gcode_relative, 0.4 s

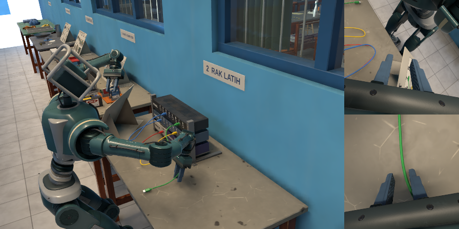R 401 -304 820, -33 -2 -94, 8 100 -5, 29. L 320 246 1135, -46 -45 -76, -70 71 1, 34. Base. Camera -235 -1445 1742, 44 80 -41, 86 -51 -7

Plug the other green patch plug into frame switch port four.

T1 G91 G1 X-62.4 Y14.4 Z21.5 A1.9 B7.6 C-7.5 S28.5
